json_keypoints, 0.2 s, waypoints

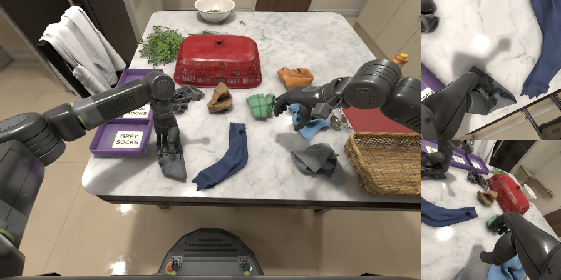R 464 -232 132, 0 0 -100, 82 57 0, 57, tips 15 11 124, 21 82 125, 4 83 125, -13 83 122, -27 85 109. L 388 120 39, -88 -4 -48, -48 -2 88, 0, tips 17 -41 124, 22 -58 126, 4 -55 125, -13 -50 121, -28 -52 109. Base. Head 0 52. Camera 107 -1 562, 55 0 -84, 0 -100 0
{"right": {"points": [463.4, -231.8, 252.0, 432.3, -253.7, 132.0, 494.9, -209.9, 132.1], "thumb": [14.6, 10.8, 124.4], "index": [21.3, 81.8, 125.4], "middle": [4.1, 82.8, 125.2], "ring": [-12.5, 82.9, 121.6], "little": [-27.4, 84.6, 109.2]}, "left": {"points": [492.8, 124.1, 96.8, 382.9, 119.3, 48.0, 392.5, 119.7, 30.5], "thumb": [16.7, -41.4, 123.6], "index": [22.4, -57.7, 125.9], "middle": [4.2, -55.1, 125.3], "ring": [-12.9, -50.3, 121.2], "little": [-28.1, -52.2, 109.4]}, "base": [0.0, 0.0, 0.000], "head": [0.001, 0.906]}

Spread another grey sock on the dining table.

{"right": {"points": [463.7, -231.8, 251.9, 432.6, -253.6, 131.8, 495.0, -210.0, 131.9], "thumb": [14.6, 10.9, 124.4], "index": [21.2, 81.9, 125.4], "middle": [4.1, 83.0, 125.3], "ring": [-12.5, 83.0, 121.6], "little": [-27.8, 84.3, 109.1]}, "left": {"points": [497.8, 123.4, 87.7, 384.0, 118.6, 48.7, 392.0, 119.0, 30.4], "thumb": [19.7, -70.6, 108.3], "index": [20.0, -38.7, 118.4], "middle": [4.7, -46.5, 121.2], "ring": [-12.9, -50.2, 121.2], "little": [-28.0, -52.2, 109.4]}, "base": [-0.2, 0.2, 0.000], "head": [-0.001, 0.904]}
